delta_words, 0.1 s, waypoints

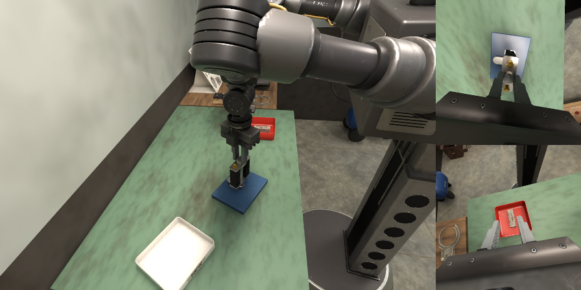R 115 459 908, 63 77 -13, -21 0 -98, 36. L 38 483 544, 0 100 0, 74 0 -68, 22. Camera 640, -4 62 79, 100 7 0

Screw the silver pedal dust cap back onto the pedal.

R right 1 down 1 tipaway 0 L right 1 cw 29 close 22
